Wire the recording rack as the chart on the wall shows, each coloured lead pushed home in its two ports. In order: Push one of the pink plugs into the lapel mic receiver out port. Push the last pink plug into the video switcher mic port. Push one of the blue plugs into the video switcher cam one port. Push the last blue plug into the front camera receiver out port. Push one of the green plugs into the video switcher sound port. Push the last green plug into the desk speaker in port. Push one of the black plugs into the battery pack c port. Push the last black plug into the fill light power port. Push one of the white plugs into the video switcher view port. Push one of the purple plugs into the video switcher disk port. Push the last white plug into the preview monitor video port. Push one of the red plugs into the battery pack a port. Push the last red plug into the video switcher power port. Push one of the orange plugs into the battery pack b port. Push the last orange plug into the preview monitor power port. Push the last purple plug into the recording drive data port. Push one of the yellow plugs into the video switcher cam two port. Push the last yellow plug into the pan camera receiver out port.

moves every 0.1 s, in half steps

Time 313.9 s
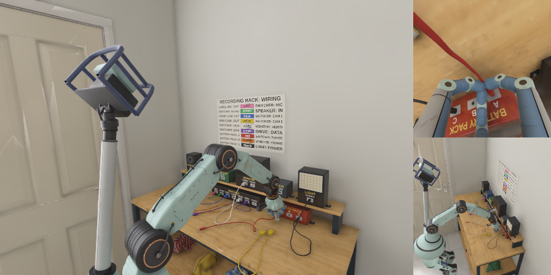C509 R586650509527591530516465592002t500496633i511506633m491504632e510549445

R506500506517500487500
R508498507514502487500
R506498506507502492500
hold
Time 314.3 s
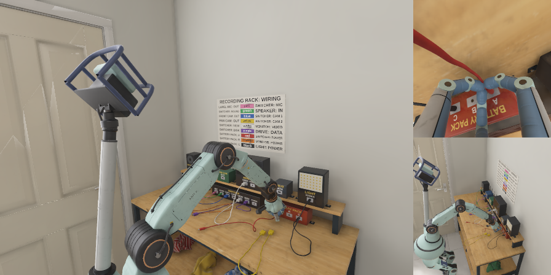C509 R587650509533587537514457589002t500496633i512505633m491504632e509547443

R506500506501500498500t500506496m505498497
Rt500507496i492497495m506497497
Rt500507495i491497494m506497496
R504498505t500508495i490496494m507497496
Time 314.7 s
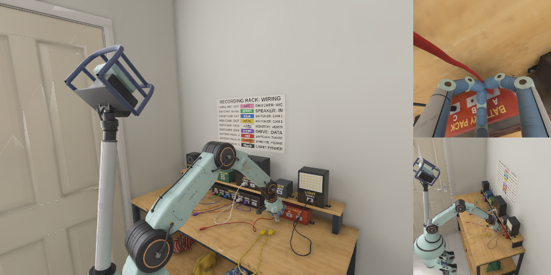C509 R587650509533587537513457589002t500496633i512505633m491504632e509547443

R506494506i489496493m508496495
R508490507t500509494m508496494
R509490508i488495492m509496494
R510496510t500510493i487495491m510496493
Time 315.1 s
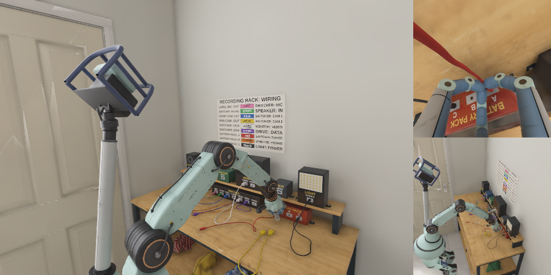C509 R587649509533587537513457589001t500496633i512505633m492504632e509546443

R511500513
R513500514t500511493i486494490m511495492
hold
Rt500512492i484494489m512494491
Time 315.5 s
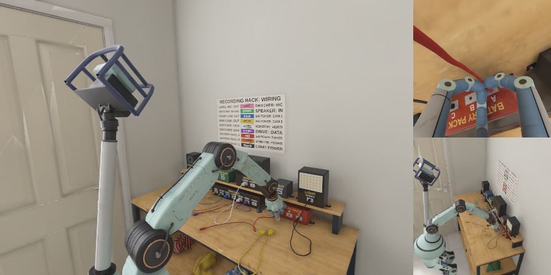C509 R588649510533587537513457589001t500496633i513504633m492504632e509547444

Rt500513491i484493488m512494490
Ri483493487m513494489
hold
R504498505t500505494i489496491m507497493
R500498500t500490498i500503496m496504498
R499498497t500483501i508507499m488508501
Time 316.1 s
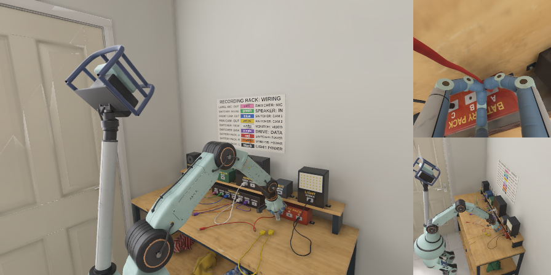C509 R588649510533587537513457589005t500492631i512505631m491505630e509547444

R498498496t500482501i510509501m487509503
R496498495t500485501m490506503
R496498495t500493500i504503501m495503501
R496492495t500498500
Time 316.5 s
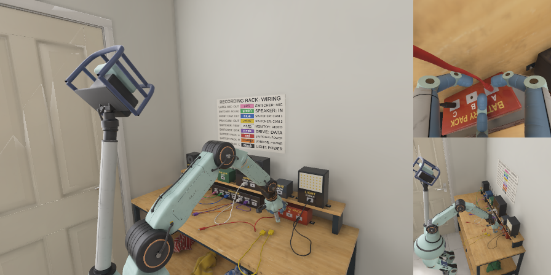C509 R587648509533587537513457589034t500474633i521513633m479512633e508546443

R494484494
R488470489
R479454484
R467436481
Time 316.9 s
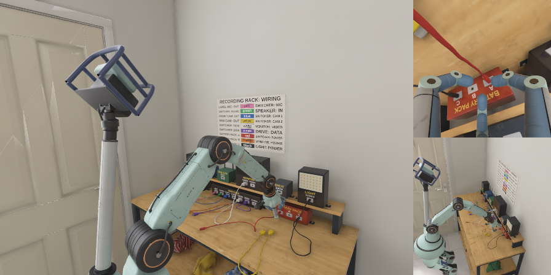C509 R583640507533587537513456589034t500475633i521513633m478513633e505540440

R459422479
R460424482
R466440487
R481466494
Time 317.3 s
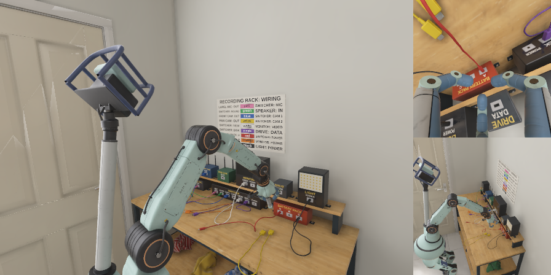C509 R575625503534586538513456589034t500475633i521513633m478513633e495529434

hold
hold
hold
R461500487499486502500
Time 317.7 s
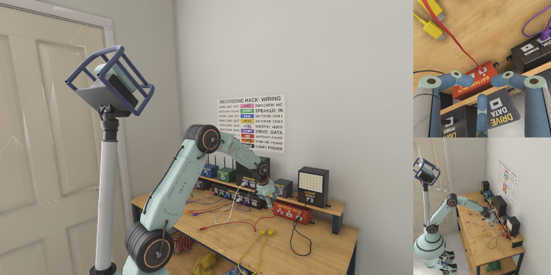C509 R574625503533587538512457589034t500475633i521513633m478513633e494528433

R420500475496470502500
R400498473492448502500
R400500478488426505500
R406502483488414505500
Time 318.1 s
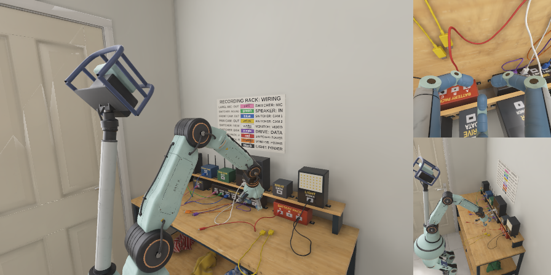C509 R552625498513590542473463589034t500475633i521513633m478513633e487522427

R412500489487412502500
R415500495487414499500
R419498500487414499500
R420500503488412498500
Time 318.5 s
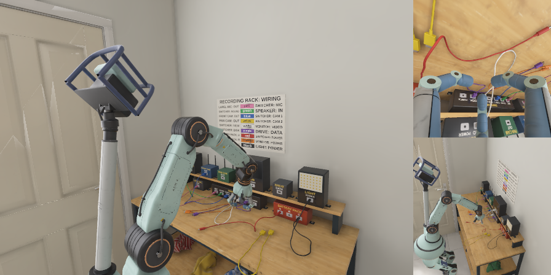C509 R533625497489594533423471557034t500475633i521513633m478513633e484521427

R421502506489414496500
R418504506491414492500
R419506505492414491500
R417512504493414492500
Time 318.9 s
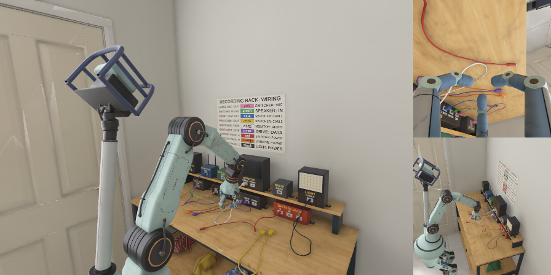C509 R515626497479597515402479499034t500475633i521513633m478513633e481521430

R414520502494414490500
R411530498497416489500
R408538496500418488500
R413550494501428489500
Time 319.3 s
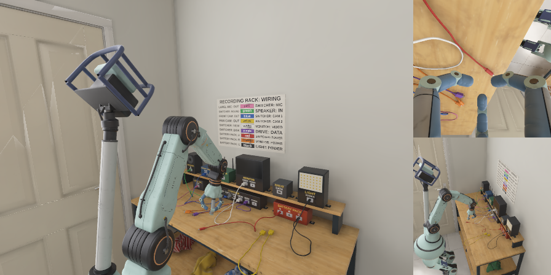C509 R496634496483599501420487441034t500475633i521513633m478513633e475520433

R425556494502444492500
R452556496499470497500
R478548499500492500500
R493526501
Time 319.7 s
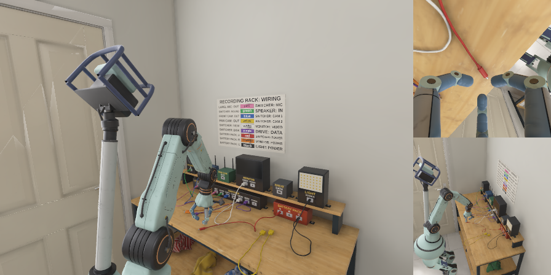C509 R487645496486599498433489427034t500475633i521513633m478513633e474522438

R498508499
hold
hold
R509512505t500502499i499499499m501499499
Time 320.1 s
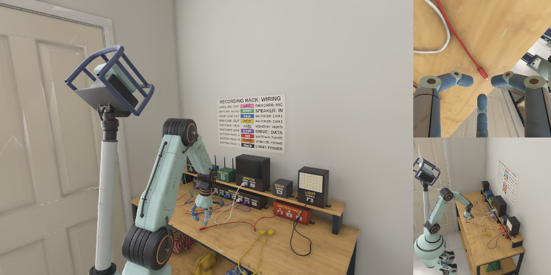C509 R487646496486599499433489427034t500475633i521513633m478513633e474522439

R516524512500502500500i499499500m501499500
R516530512t500501500
R513530510
R507530504
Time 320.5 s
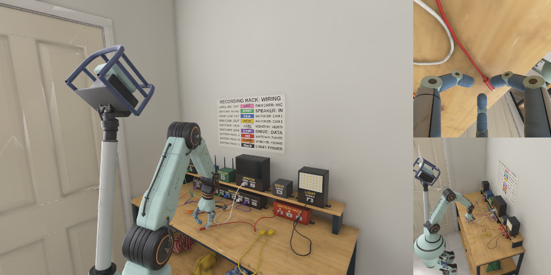C509 R490652498485599499432489428031t500476633i520512633m479512633e477526444

R502526501
R500520500
R500516500
hold
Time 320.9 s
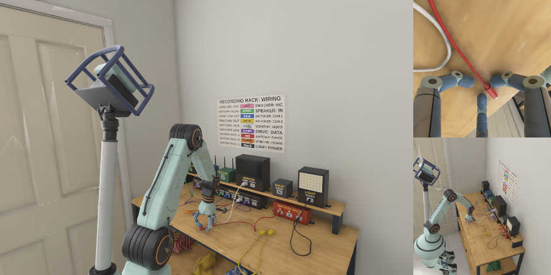C509 R490656498486599499432489428031t500477632i520512633m479512633e478528446

hold
R498504499t500503501i496498500m505498500
hold
Rt500503501i496497500m505497500
Rt500503501i496497500m505497500
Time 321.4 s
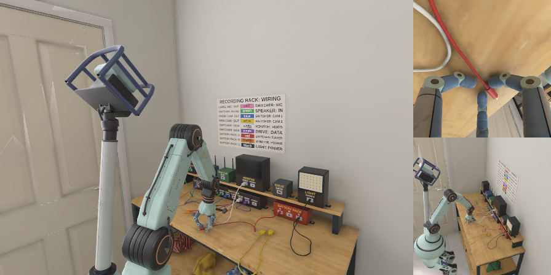C509 R490656498486599499432490428023t500480632i517510633m484510633e478528446

Ri496497500m504497500
Rt500503501i495498500m505497500
Rt500503501i495498500m505497500
Rt500503501i495498500m505497500
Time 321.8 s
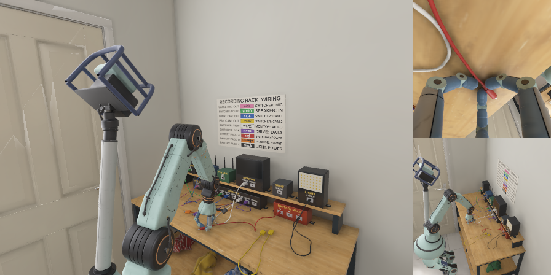C509 R490656498486599499432490428013t500484632i513507633m488506633e478528446

Rt500504501i500500499m500500499
Rt500504501
Rt500504501
Rt500504501i500501500
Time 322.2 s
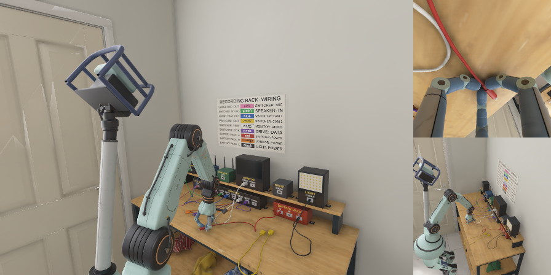C509 R490656498486599499432489428010t500489632i513507632m488506633e478528446

Rt500504500
Rt500504500
Rt500505500
hold
